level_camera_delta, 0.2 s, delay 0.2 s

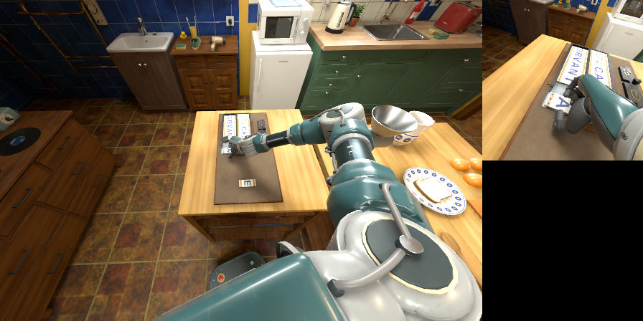R -64 668 510, -45 89 -1, -2 0 100, 18, tips 17 23 107, 17 69 108, 7 45 65, -10 42 58, -21 41 53. Base. Head -22 56. Camera 682, 0 83 56, 100 0 0

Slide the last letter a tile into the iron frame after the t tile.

R501504501500500500498t500500500i500499500m500500499r500500500l500500499 B500500500
